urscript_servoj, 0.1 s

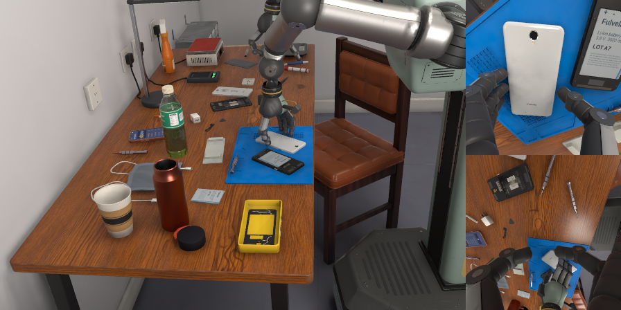R joints 136 56 -122 125 -78 15 -25, 470 -290 213, 17 0 -99, -99 0 -17, 29, tips 0 -24 129, 23 102 130, 0 22 131, -23 102 129. L joints 108 -4 -123 94 -54 15 56, 472 -58 28, 1 -1 -100, 67 74 -1, 71, tips 0 29 144, 23 -59 147, 0 -60 147, -23 -67 147. Torso joints 630. Base. Camera 542 1340 770, 4 -87 -49, -100 0 -8
servoj([2.3661, 0.9792, -2.1289, 2.1823, -1.3591, 0.2558, -0.4364]) # right
rq_move(197) # right
set_thumb([0.000, -0.024, 0.129]) # right
set_index([0.023, 0.102, 0.130]) # right
set_middle([0.000, 0.022, 0.131]) # right
set_ring([-0.023, 0.102, 0.129]) # right
servoj([1.8873, -0.0646, -2.1495, 1.6450, -0.9386, 0.2628, 0.9736]) # left
rq_move(110) # left
set_thumb([0.000, 0.029, 0.144]) # left
set_index([0.023, -0.059, 0.147]) # left
set_middle([0.000, -0.060, 0.147]) # left
set_ring([-0.023, -0.067, 0.147]) # left
set_torso([0.630])
set_base([0.000, 0.000, 0.0000])

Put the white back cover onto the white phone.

set_index([0.023, 0.103, 0.129]) # right
set_ring([-0.023, 0.102, 0.130]) # right
servoj([1.8883, -0.0644, -2.1489, 1.6449, -0.9391, 0.2638, 0.9733]) # left
rq_move(95) # left
set_thumb([0.000, 0.031, 0.144]) # left
set_index([0.023, -0.067, 0.147]) # left
set_middle([0.000, -0.067, 0.147]) # left
set_ring([-0.023, -0.069, 0.146]) # left
set_base([0.000, 0.000, 0.0002])
